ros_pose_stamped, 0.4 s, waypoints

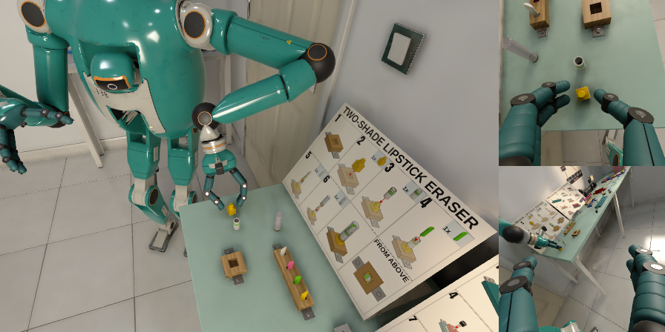R 391 -47 214, 33 89 -32, 80 -44 -41, 126, tips 0 -75 146, 12 74 147, -12 74 147. L 336 383 44, 38 33 -86, 35 -91 -20, 34, tips 0 26 146, 12 -25 147, -12 -25 147. Base. Camera 794 500 615, -73 -11 -68, -18 98 4
right_pose: {position: {x: 0.3911, y: -0.0469, z: 0.2145}, orientation: {x: -0.754, y: -0.305, z: -0.392, w: 0.430}}
right_gripper: {position: 0.1261}
right_thumb: {thumb_x: 0.0000, thumb_y: -0.0749, thumb_z: 0.1456}
right_index: {index_x: 0.0115, index_y: 0.0736, index_z: 0.1467}
right_middle: {middle_x: -0.0115, middle_y: 0.0736, middle_z: 0.1467}
left_pose: {position: {x: 0.3358, y: 0.3835, z: 0.0440}, orientation: {x: -0.953, y: -0.152, z: -0.222, w: 0.140}}
left_gripper: {position: 0.0336}
left_thumb: {thumb_x: 0.0000, thumb_y: 0.0259, thumb_z: 0.1458}
left_index: {index_x: 0.0115, index_y: -0.0248, index_z: 0.1466}
left_middle: {middle_x: -0.0115, middle_y: -0.0248, middle_z: 0.1466}
base: {forward: 0.0000, left: 0.0000, turn_left: 0.000}

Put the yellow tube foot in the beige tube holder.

right_pose: {position: {x: 0.3912, y: -0.0469, z: 0.2144}, orientation: {x: -0.754, y: -0.305, z: -0.392, w: 0.430}}
left_pose: {position: {x: 0.3394, y: 0.3862, z: 0.0280}, orientation: {x: -0.953, y: -0.152, z: -0.222, w: 0.139}}
left_gripper: {position: 0.0339}
left_thumb: {thumb_x: 0.0000, thumb_y: 0.0261, thumb_z: 0.1461}
left_index: {index_x: 0.0115, index_y: -0.0256, index_z: 0.1470}
left_middle: {middle_x: -0.0115, middle_y: -0.0256, middle_z: 0.1470}
base: {forward: -0.0002, left: -0.0001, turn_left: 0.000}
